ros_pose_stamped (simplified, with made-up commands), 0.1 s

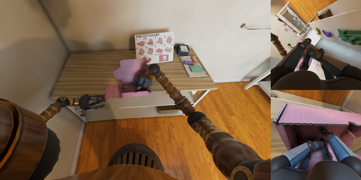R 690 55 828, 13 34 -93, 34 87 37, 0, tips 0 27 160, 31 7 189, -1 36 190, -30 6 190. L 500 369 780, 34 -82 -46, -18 43 -89, 0, tips 0 -26 162, 32 -5 190, -1 -35 190, -36 -4 191. Base. Head 8 55. Camera 103 13 1609, 57 8 -82, 14 -99 0
right_pose: {position: {x: 0.6900, y: 0.0552, z: 0.8284}, orientation: {x: 0.181, y: 0.966, z: 0.183, w: 0.033}}
right_gripper: {position: 0.0000}
right_thumb: {thumb_x: 0.0000, thumb_y: 0.0271, thumb_z: 0.1597}
right_index: {index_x: 0.0311, index_y: 0.0069, index_z: 0.1892}
right_middle: {middle_x: -0.0008, middle_y: 0.0360, middle_z: 0.1903}
right_ring: {ring_x: -0.0296, ring_y: 0.0062, ring_z: 0.1895}
left_pose: {position: {x: 0.5003, y: 0.3694, z: 0.7805}, orientation: {x: -0.170, y: 0.839, z: -0.507, w: 0.102}}
left_gripper: {position: 0.0000}
left_thumb: {thumb_x: 0.0000, thumb_y: -0.0263, thumb_z: 0.1617}
left_index: {index_x: 0.0318, index_y: -0.0053, index_z: 0.1896}
left_middle: {middle_x: -0.0006, middle_y: -0.0347, middle_z: 0.1899}
left_ring: {ring_x: -0.0357, ring_y: -0.0037, ring_z: 0.1909}
base: {forward: 0.0000, left: 0.0000, turn_left: 0.000}
head: {pan: 0.140, tilt: 0.958}

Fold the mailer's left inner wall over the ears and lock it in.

right_pose: {position: {x: 0.6896, y: 0.0564, z: 0.8194}, orientation: {x: 0.182, y: 0.967, z: 0.178, w: 0.032}}
right_thumb: {thumb_x: 0.0000, thumb_y: 0.0277, thumb_z: 0.1589}
right_index: {index_x: 0.0323, index_y: 0.0028, index_z: 0.1895}
right_middle: {middle_x: -0.0008, middle_y: 0.0340, middle_z: 0.1902}
right_ring: {ring_x: -0.0327, ring_y: -0.0017, ring_z: 0.1905}
left_pose: {position: {x: 0.5073, y: 0.3454, z: 0.7862}, orientation: {x: -0.173, y: 0.838, z: -0.506, w: 0.104}}
left_thumb: {thumb_x: 0.0000, thumb_y: -0.0277, thumb_z: 0.1604}
left_index: {index_x: 0.0320, index_y: -0.0051, index_z: 0.1895}
left_middle: {middle_x: -0.0006, middle_y: -0.0331, middle_z: 0.1891}
left_ring: {ring_x: -0.0359, ring_y: -0.0038, ring_z: 0.1910}
head: {pan: 0.143, tilt: 0.959}
